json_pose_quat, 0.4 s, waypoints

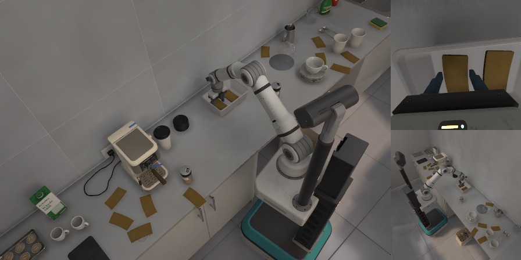R 654 -147 22, 0 0 -100, -16 -99 0, 65. Base. Camera -223 855 1534, 45 -40 -80, -76 -65 -11
{"arm": {"position": [0.654, -0.147, 0.022], "rotation": [0.002, -0.997, 0.082, 0.001], "gripper": 0.065}, "base": [0.000, 0.000, 0.000]}

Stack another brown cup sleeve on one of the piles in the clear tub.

{"arm": {"position": [0.640, -0.150, 0.067], "rotation": [0.004, -0.997, 0.081, 0.004], "gripper": 0.074}}
